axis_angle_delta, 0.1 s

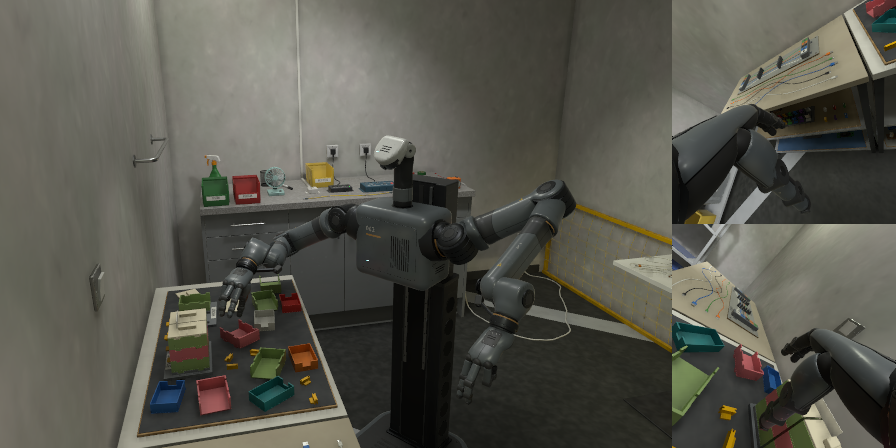R 576 -228 995, 47 10 -88, 77 44 46, 90, tips 17 -7 124, 28 100 125, 6 100 125, -13 40 67. L 421 467 975, 0 0 -100, -100 9 0, 96, tips 17 13 122, 29 -106 123, 6 -107 125, -13 -40 67. Base. Camera 1412 898 1681, -72 -63 -29, -65 76 -1

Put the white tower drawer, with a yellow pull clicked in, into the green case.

right position: -2.8 0.3 -2.8; rotation: -0.04 1.00 -0.02 9.5; gripper: 9.0; thumb: 0.0 0.0 0.0; index: 0.0 0.1 0.0; middle: 0.0 0.1 0.0; ring: 0.0 0.0 0.0
left position: 0.0 0.0 0.0; thumb: 0.0 0.0 0.0; ring: 0.0 0.0 0.0
base: 0.0 0.0 0.0
